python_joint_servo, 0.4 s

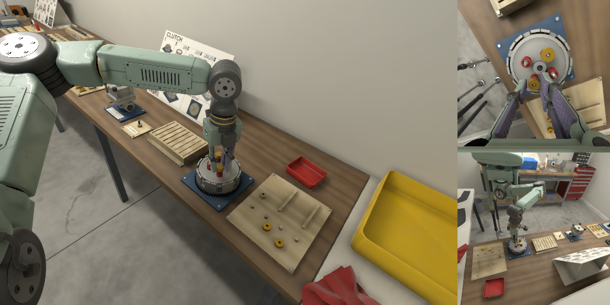R joints -69 109 86 110 71 86 -117, 675 91 105, 0 0 -100, 97 -24 0, 25. Torso joints 620. Base. Camera 378 -246 547, 52 54 -66, 76 -64 8
arm.servo_j([-1.201, 1.908, 1.508, 1.917, 1.232, 1.509, -2.043])
arm.gripper.move(0.025)
torso.move(0.620)
base.move(0.000, 0.000, 0.000)

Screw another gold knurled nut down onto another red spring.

arm.servo_j([-1.197, 1.863, 1.478, 1.918, 1.262, 1.552, -1.628])
arm.gripper.move(0.016)
